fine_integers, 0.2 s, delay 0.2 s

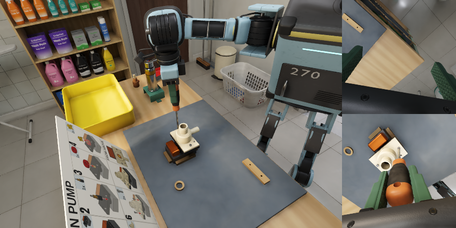R 480 -388 241, -1 4 -100, -82 -57 -1, 32. L 418 112 359, 0 0 -100, 0 100 0, 110. Base. Camera 909 -84 620, -60 -45 -66, -54 84 -8
48018,-38844,24123,-27559,14384,502,3150,41750,11162,35896,-25,31407,-18,11000,0,0,0

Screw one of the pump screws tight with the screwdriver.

47591,-38894,23716,-18965,24431,440,2187,41799,11115,35895,-25,31412,-8,11000,10,6,-1
